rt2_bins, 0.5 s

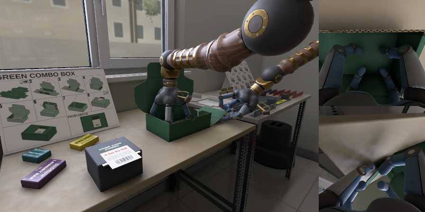R 505 -178 782, 48 47 -74, 53 52 67, 15, tips 0 0 179, 34 0 132, 0 34 132, -34 0 132. L 599 105 781, 0 0 -100, -68 73 0, 71, tips 0 47 179, 51 0 178, -1 -44 178, -52 -1 179. Base. Camera 57 583 1067, 76 -59 -26, -62 -79 -1

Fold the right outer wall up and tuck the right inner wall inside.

0 133 143 168 128 128 128 236 128 128 128 128 128 128 128 128 128 128 128 128 128 128 128 128 128 128 156 128 130 127 126 129 129 129 123 129 130 129 129 128 128 128
